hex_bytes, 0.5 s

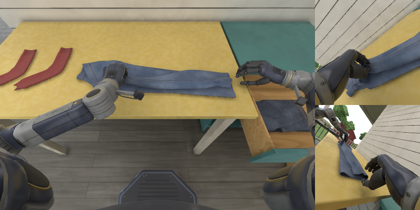R 359 465 421, -64 71 30, -64 -71 30, 32, tips 14 23 124, 21 70 125, 4 70 125, -12 71 121, -28 72 109. L -141 454 414, 0 87 50, -1 50 -87, 0, tips 15 -49 120, 23 -60 126, 4 -56 125, -13 -51 122, -28 -53 109. Base. Head 0 58. Camera 1312, 0 85 53, 100 0 0

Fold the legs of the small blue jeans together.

7B684F87285484A7B1AB1800800800800800800800800800800800800800800800800800800800800800FFF800800800800800800800800800800800800800800800800800800800800
